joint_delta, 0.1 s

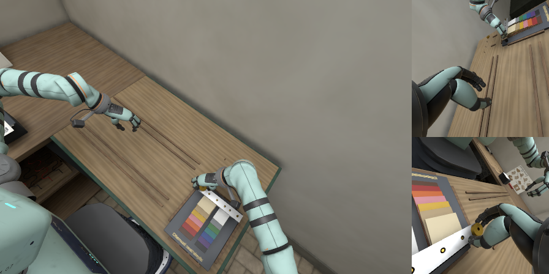R joints 71 59 -61 102 140 -86 -41, 436 -131 922, 0 0 -100, -44 90 -1, 29, tips 13 19 104, 20 60 105, 5 60 105. L joints 52 84 -29 135 107 -75 42, 403 198 1021, 0 0 -100, -71 71 0, 25, tips 13 -21 104, 20 -58 105, 5 -58 105. Torso joints 227. Base. Camera 242 -193 1599, 47 24 -85, 61 -79 11

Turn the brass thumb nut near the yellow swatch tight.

R550426469407629290364492t500504500i500496500m501496500 L499501501501500501500501t500500500m500500500 B500500500
